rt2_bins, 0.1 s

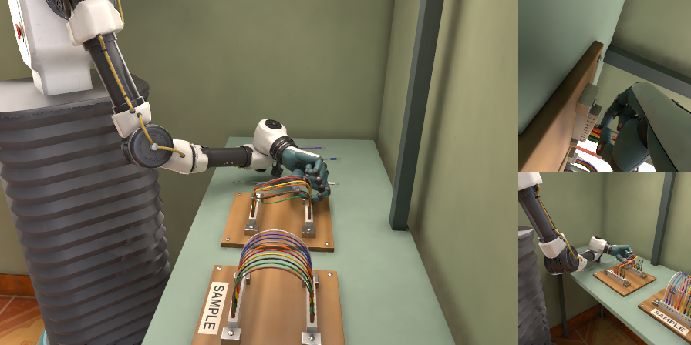R 334 -531 41, -61 -72 -34, 76 -65 0, 0, tips 15 38 106, 19 52 109, 7 45 62, -10 43 56, -22 42 51. Base. Camera -226 -1154 513, 51 74 -44, 82 -57 -1

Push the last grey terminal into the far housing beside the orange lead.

0 128 128 129 128 128 128 254 127 123 130 127 134 132 128 128 128 128 128 128 128 128 128 128 128 128
